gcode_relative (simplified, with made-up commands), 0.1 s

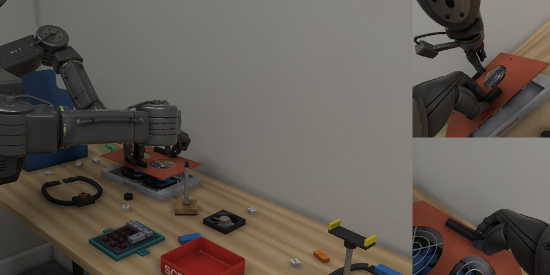R 637 75 84, 1 30 -95, 97 21 8, 7, tips 13 29 104, 20 48 105, 5 48 105, -8 33 50, -18 33 45. L 509 75 87, 22 4 -98, -96 -16 -22, 6, tips 12 -30 104, 17 -48 105, 3 -48 106, -11 -48 102, -23 -44 92. Base. Camera -202 -1167 629, 59 75 -31, 79 -61 3

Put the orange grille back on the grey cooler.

T1 G91 G1 X-0.5 Y0.1 Z-3.6 A-0.1 B-0.2 C0.0 S0.0
T2 G91 G1 X-0.5 Y0.1 Z-4.2 A0.1 B-0.2 C0.0 S0.0
